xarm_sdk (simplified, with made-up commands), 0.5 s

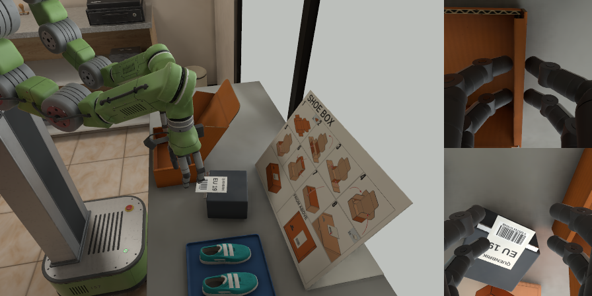R 477 -378 132, -1 0 -100, -27 96 0, 60, tips 18 -38 146, 18 38 147, -18 38 147, -18 -38 146. L 440 -69 66, 1 -1 -100, 0 100 -1, 10, tips 18 13 146, 18 -13 146, -18 -13 146, -18 14 146. Base. Camera 483 -938 658, 12 77 -63, 98 -18 -2
right.set_servo_cartesian([477.4, -377.8, 131.5, 179.7, -0.4, -164.2])
right.set_gripper_position(406)
right.move_thumb(18.3, -38.3, 146.3)
right.move_index(18.4, 38.0, 146.5)
right.move_middle(-18.4, 38.4, 146.7)
right.move_ring(-18.4, -38.1, 146.3)
left.set_servo_cartesian([439.8, -69.3, 65.8, -179.7, 0.4, -179.9])
left.set_gripper_position(70)
left.move_thumb(18.2, 13.5, 146.1)
left.move_index(18.4, -12.9, 146.2)
left.move_middle(-18.4, -12.5, 145.8)
left.move_ring(-18.4, 13.8, 145.9)
base.move(0.0, 0.0, 0.0)

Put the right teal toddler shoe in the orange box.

right.set_servo_cartesian([494.3, -378.0, 131.4, 180.3, -0.1, -183.2])
right.set_gripper_position(410)
right.move_thumb(18.3, -38.5, 146.3)
right.move_index(18.4, 38.3, 146.5)
right.move_middle(-18.4, 38.8, 146.7)
right.move_ring(-18.4, -37.7, 146.3)
left.set_servo_cartesian([447.2, -24.2, 116.3, -179.8, 1.6, -191.1])
left.set_gripper_position(210)
left.move_thumb(18.2, 23.0, 147.1)
left.move_index(18.4, -24.1, 147.2)
left.move_middle(-18.4, -23.7, 146.8)
left.move_ring(-18.4, 23.8, 146.9)
base.move(-0.1, 0.0, 0.0)
